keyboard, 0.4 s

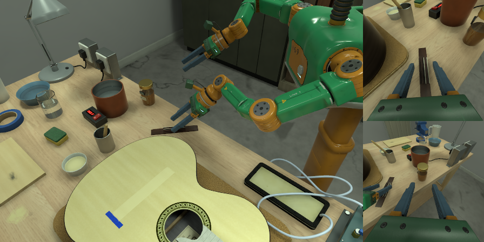R -17 539 896, -84 54 -7, -7 1 100, 46. L -65 664 703, -75 66 -5, -6 1 100, 50. Camera 700, -4 68 73, 100 6 0

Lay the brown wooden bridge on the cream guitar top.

L> d3 f4
